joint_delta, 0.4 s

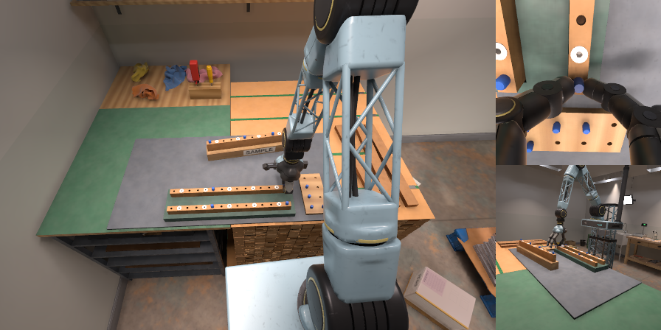R joints 2 37 0 131 2 11 0, 536 -19 87, 1 0 -100, 100 -7 1, 6, tips 0 -16 174, 30 96 176, 0 14 177, -30 96 176. Torso joints 727. Camera 13 195 939, 60 -7 -80, -11 -99 0

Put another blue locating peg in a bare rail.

R499501499498500506501503t500498500i500501500m500501499r500502500
